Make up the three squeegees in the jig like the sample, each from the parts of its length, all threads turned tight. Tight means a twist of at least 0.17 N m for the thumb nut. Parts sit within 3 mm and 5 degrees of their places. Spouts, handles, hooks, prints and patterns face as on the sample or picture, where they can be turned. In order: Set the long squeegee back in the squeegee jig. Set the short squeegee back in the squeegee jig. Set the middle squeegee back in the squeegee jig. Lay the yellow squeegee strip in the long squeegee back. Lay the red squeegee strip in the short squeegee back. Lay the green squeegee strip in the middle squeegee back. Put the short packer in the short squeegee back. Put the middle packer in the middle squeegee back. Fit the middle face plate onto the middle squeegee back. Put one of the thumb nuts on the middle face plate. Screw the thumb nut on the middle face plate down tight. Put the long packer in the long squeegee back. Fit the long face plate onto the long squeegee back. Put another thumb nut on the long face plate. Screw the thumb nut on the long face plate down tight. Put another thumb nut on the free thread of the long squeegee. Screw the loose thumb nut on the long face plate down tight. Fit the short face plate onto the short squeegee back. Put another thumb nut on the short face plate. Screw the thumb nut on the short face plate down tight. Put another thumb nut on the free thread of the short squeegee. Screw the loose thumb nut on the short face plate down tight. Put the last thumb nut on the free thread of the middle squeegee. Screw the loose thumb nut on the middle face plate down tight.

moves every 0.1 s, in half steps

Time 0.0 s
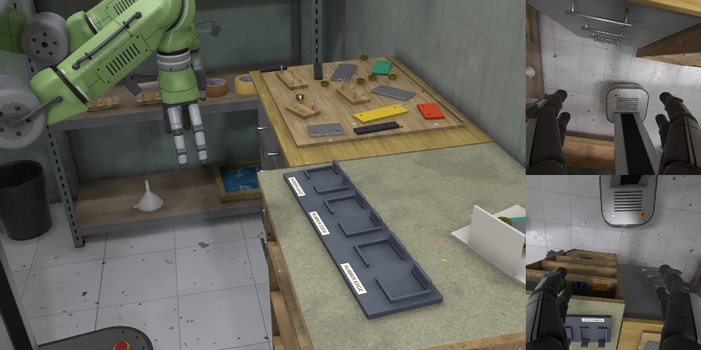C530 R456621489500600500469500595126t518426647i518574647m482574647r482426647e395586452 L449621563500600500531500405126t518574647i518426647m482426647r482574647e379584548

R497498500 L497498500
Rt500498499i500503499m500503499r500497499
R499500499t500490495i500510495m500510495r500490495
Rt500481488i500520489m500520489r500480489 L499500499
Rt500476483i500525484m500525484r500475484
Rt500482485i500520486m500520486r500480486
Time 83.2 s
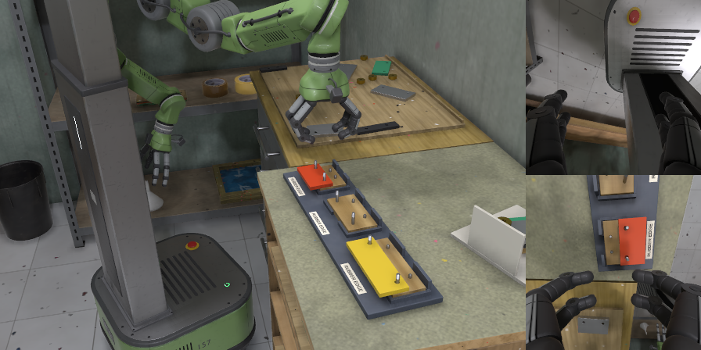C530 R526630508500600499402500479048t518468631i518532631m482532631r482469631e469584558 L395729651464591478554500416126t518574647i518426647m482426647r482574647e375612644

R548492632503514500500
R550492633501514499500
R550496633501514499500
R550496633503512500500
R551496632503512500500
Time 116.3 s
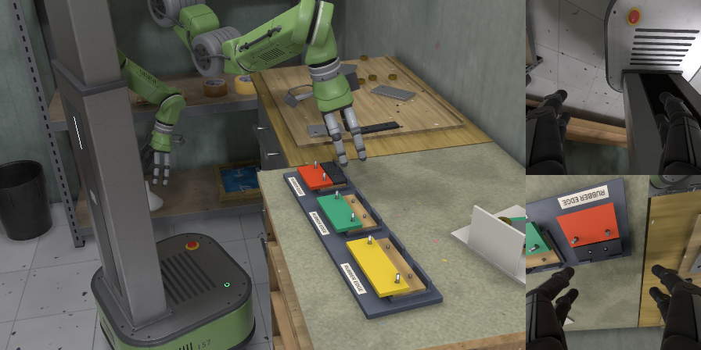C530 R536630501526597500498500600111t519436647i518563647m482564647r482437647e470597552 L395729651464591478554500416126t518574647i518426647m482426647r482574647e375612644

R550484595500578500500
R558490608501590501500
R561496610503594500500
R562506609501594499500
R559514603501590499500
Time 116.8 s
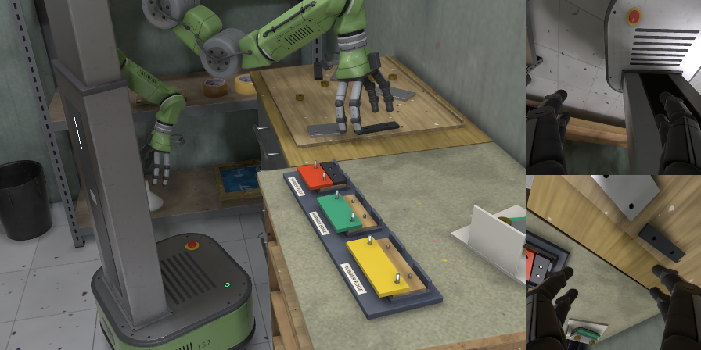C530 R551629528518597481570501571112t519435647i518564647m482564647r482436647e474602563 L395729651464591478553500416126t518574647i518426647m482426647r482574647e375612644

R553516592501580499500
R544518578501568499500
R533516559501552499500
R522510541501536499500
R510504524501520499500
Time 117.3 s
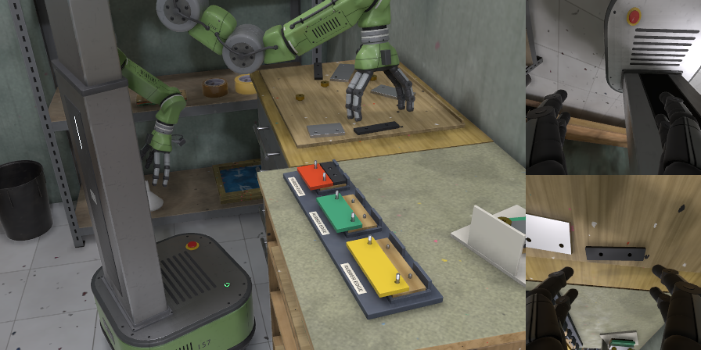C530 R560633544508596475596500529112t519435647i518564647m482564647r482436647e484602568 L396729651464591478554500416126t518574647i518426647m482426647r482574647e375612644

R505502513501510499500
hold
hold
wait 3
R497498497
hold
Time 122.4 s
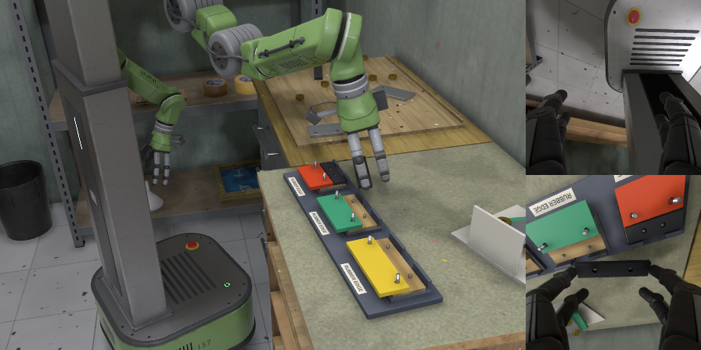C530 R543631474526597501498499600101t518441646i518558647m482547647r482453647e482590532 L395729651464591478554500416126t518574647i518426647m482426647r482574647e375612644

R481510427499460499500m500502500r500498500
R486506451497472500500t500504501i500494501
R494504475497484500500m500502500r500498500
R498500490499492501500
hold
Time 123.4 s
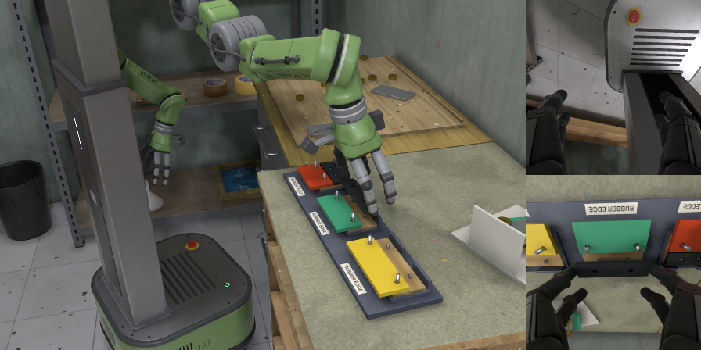C530 R540633461525597507474500597102t518441646i518559646m482549647r482451647e483584522 L395729651464591478554500416126t518574647i518426647m482426647r482574647e375612644

hold
hold
R500498503
R502498504
hold
hold
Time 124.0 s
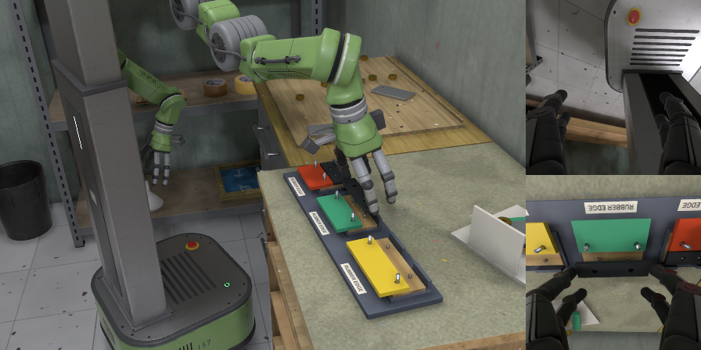C530 R540633461525597507475500597102t518441646i518559646m482550647r482450647e484584522 L395729651464591478554500416126t518574647i518426647m482426647r482574647e375612644

hold
R499502501
R499508501
R499514501
R497520503
R497522503
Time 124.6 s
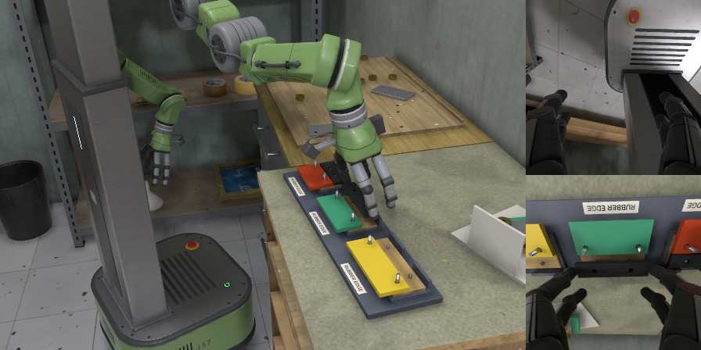C530 R540636461525597507474500597102t518441646i518559646m482550647r482450647e483585522 L395729651464591478554500416126t518574647i518426647m482426647r482574647e375612644

R499522501
R500516500
R499512501
hold
hold
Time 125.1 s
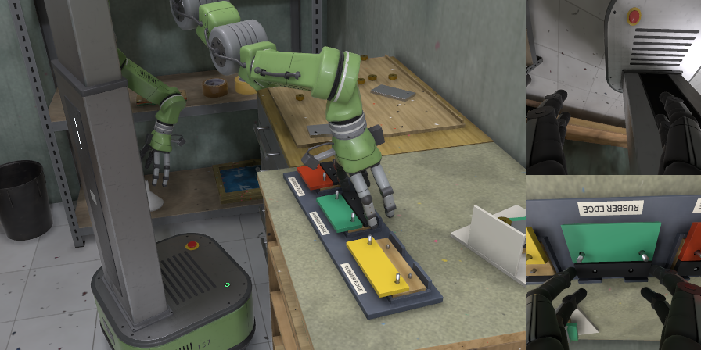C530 R540640461525597507474500597102t518441646i518559646m482550647r482450647e483586522 L395729651464591478554500416126t518574647i518426647m482426647r482574647e375612644

hold
R499500501t500502500i500497500
Rt500499500i500500501
Ri500501500m500501500r500499500
Rt500498500i500502500m500502500r500498500
Rt500498500i500502500m500503500r500497500
Rt500497500i500503500m500504500r500496500
Rt500494500i500508500m500512500r500488500
Rt500496500i500506500m500512500r500488500
Rt500499500i500502500
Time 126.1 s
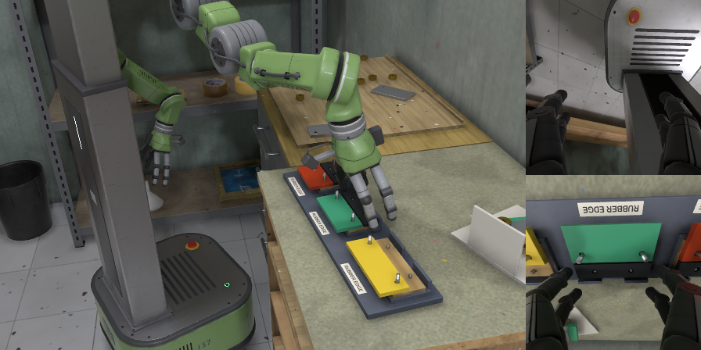C530 R540640461525597507474500597118t518433646i518567646m482560647r482440647e483586522 L395729651464591478554500416126t518574647i518426647m482426647r482574647e375612644

Ri500497500
hold
Rt500501500
R500494503
R500488503
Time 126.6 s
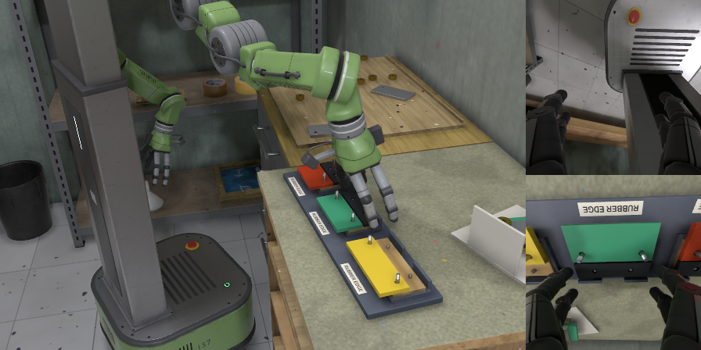C530 R540639461525597507475500597113t518435646i518564646m482564647r482436647e483586522 L395729651464591478554500416126t518574647i518426647m482426647r482574647e375612644

R499476501
R499464501
R499460501
R499466501
R499478501
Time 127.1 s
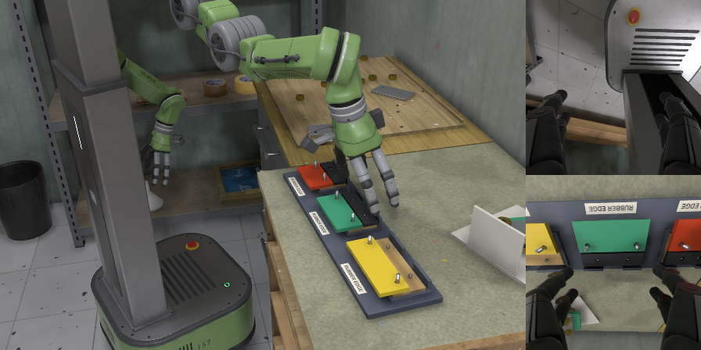C530 R540632461525597507474500597113t518435646i518564646m482564647r482436647e483584522 L395729651464591478554500416126t518574647i518426647m482426647r482574647e375612644

hold
hold
hold
R502498507500496500500
R505496518499488501500
R511494541500470503500
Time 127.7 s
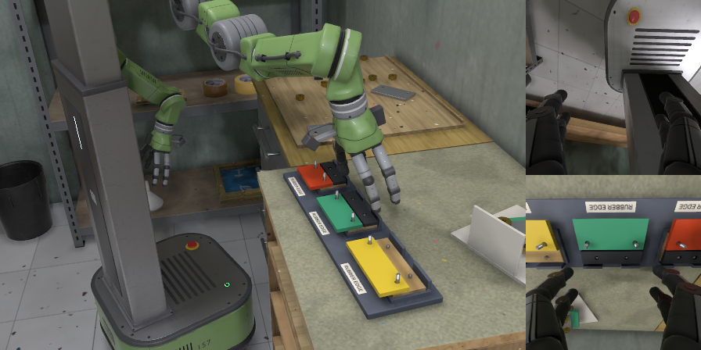C530 R540631463525597507471500596113t518435646i518564646m482564647r482436647e484583522 L395729651464591478554500416126t518574647i518426647m482426647r482574647e375612644

R517494566499452504500
R526492594499428504500e516488538 Le500502500
R534490618496410504500e521482550 Le501502499
R540488635496398504500
R540490643494392506500
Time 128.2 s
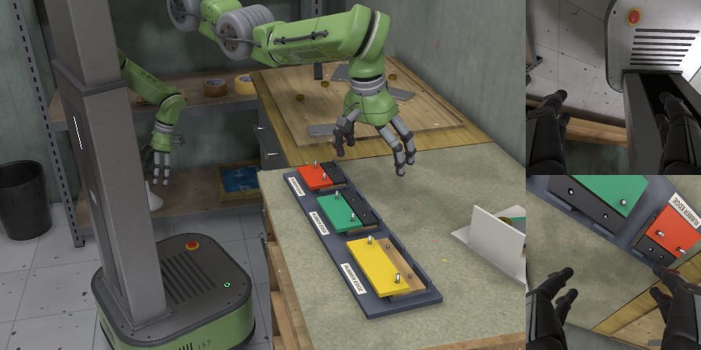C530 R547629488513598517418501558113t518435646i518564646m482564647r482436647e488581533 L395729651464591478554500416126t518574647i518426647m482426647r482574647e375612644

R542492645493390504500
R542494645493390502500
R540496643494390500500
R539496645496390499500
R537500643494392497500
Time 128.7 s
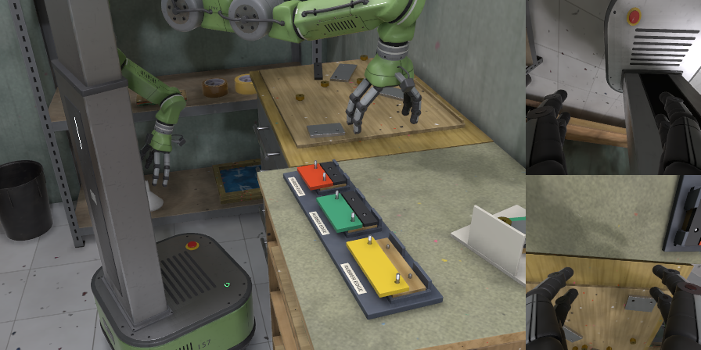C530 R558628525495599513407500464113t518435646i518564646m482564647r482436647e493576551 L395729651464591478553500416126t518574647i518426647m482426647r482574647e375612644

R537502643496392496500
R539504645497392494500
R537506643498392493500
R537508643500392492500
R536510642500392492500
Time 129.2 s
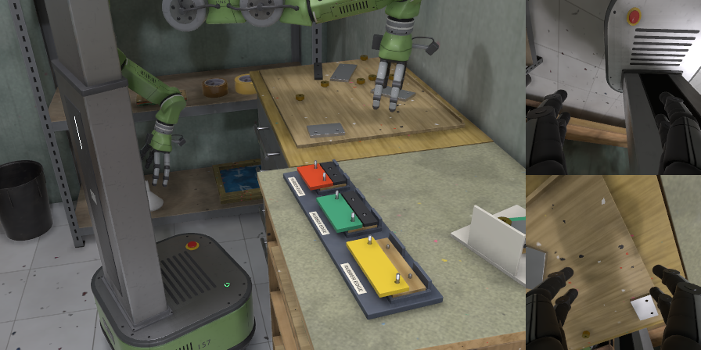C530 R568630561492600501478500402113t518435646i518564646m482564647r482436647e497574568 L395729651464591478553500416126t518574647i518426647m482426647r482574647e375612644

R536512639503394491500
R533512634503398491500
R531510618504410493500
R525510598506424494500
R519508573506444494500
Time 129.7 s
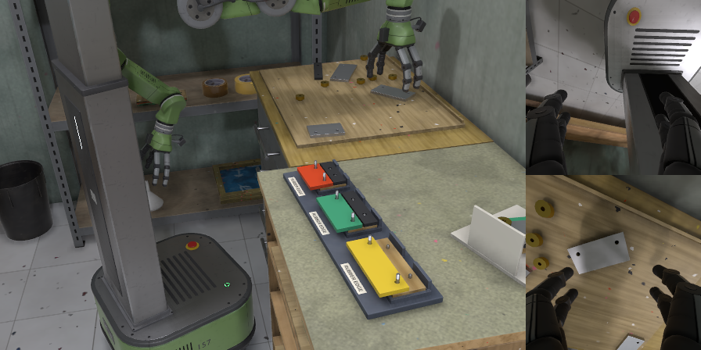C530 R577633594498600498560500420113t518435646i518564646m482564647r482436647e502573581 L396729651464591478554500416126t518574647i518426647m482426647r482574647e375612644

R514504549504460496500
R508500527503478497500
R503498511503490497500
hold
hold
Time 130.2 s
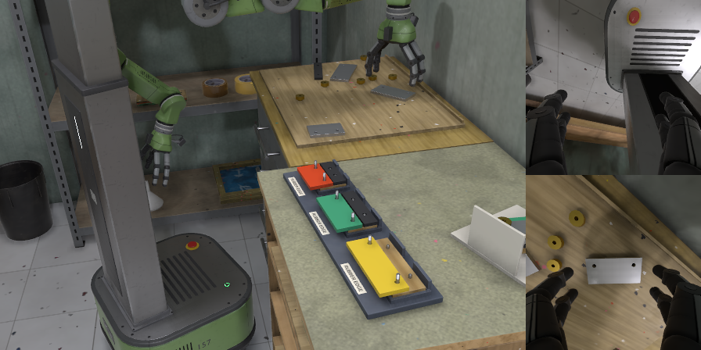C530 R579634601500600500575500433113t518435646i518564646m482564647r482436647e504572584 L395729651464591478554500416126t518574647i518426647m482426647r482574647e375612644

R497500500500500500500
hold
hold
R499504499
R499512499
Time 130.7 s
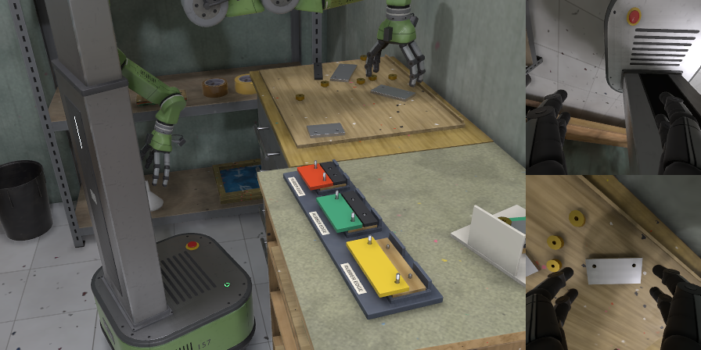C530 R579635601500600500575500433113t518435646i518564646m482564647r482436647e504572584 L395729651464591478554500416126t518574647i518426647m482426647r482574647e375612644

R499524499
R499530499
R499534499
R499534499
R499528499
